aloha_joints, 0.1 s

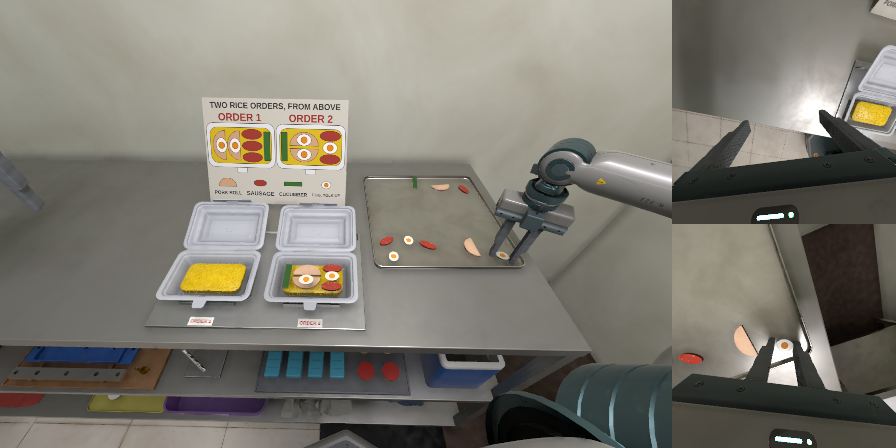R joints 111 94 -115 118 -93 86 73, 398 -559 838, 0 0 -100, -75 -66 0, 34. L joints 112 52 -97 81 102 -102 29, 645 427 1053, 0 0 -100, 0 -100 0, 128. Torso joints 618. Base. Head -19 44. Camera 132 -27 1347, 68 -23 -69, -32 -95 0
[1.950, 0.909, -1.694, 1.407, 1.772, -1.782, 0.506, 1.00, 1.930, 1.638, -2.009, 2.061, -1.629, 1.509, 1.277, 0.26, 0.618, 0.000, 0.000, 0.000, -0.330, 0.762]

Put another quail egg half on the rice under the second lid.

[1.950, 0.909, -1.694, 1.407, 1.772, -1.782, 0.506, 1.00, 1.930, 1.638, -2.009, 2.060, -1.629, 1.509, 1.277, 0.25, 0.618, 0.000, 0.000, 0.000, -0.329, 0.762]
